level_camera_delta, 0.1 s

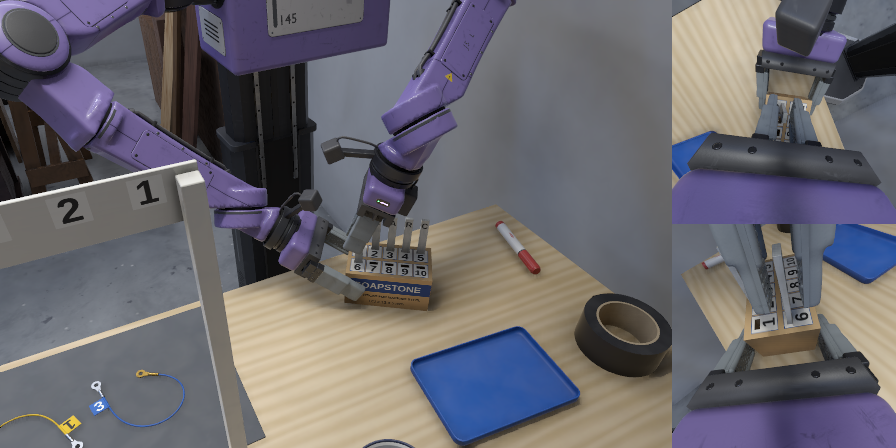R 43 553 612, 86 50 -11, -12 0 -99, 82. L 38 477 601, -34 94 6, 15 -1 99, 20. Camera 588, 1 60 80, 100 -2 0

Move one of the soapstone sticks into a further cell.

R500500500500500500494 L500494501
